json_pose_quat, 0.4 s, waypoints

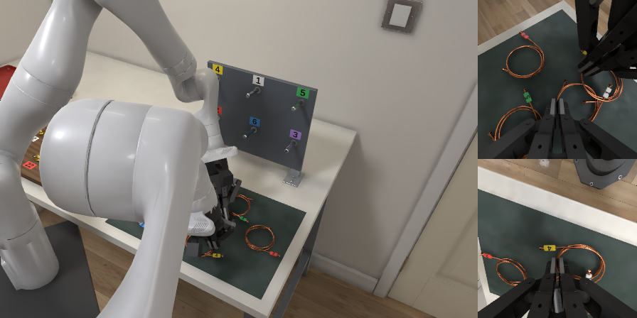R 429 172 32, 23 3 -97, -78 61 -17, 3. L 485 242 29, -3 -52 -85, -100 4 1, 3. Camera 205 -308 687, 39 68 -62, 88 -47 5
{"right": {"position": [0.429, 0.172, 0.032], "rotation": [0.112, -0.441, 0.889, -0.039], "gripper": 0.003}, "left": {"position": [0.485, 0.242, 0.029], "rotation": [0.199, 0.667, -0.693, 0.187], "gripper": 0.003}}

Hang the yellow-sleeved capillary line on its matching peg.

{"right": {"position": [0.429, 0.172, 0.030], "rotation": [0.122, -0.441, 0.889, -0.038], "gripper": 0.018}, "left": {"position": [0.486, 0.238, 0.029], "rotation": [0.209, 0.623, -0.733, 0.179], "gripper": 0.000}}
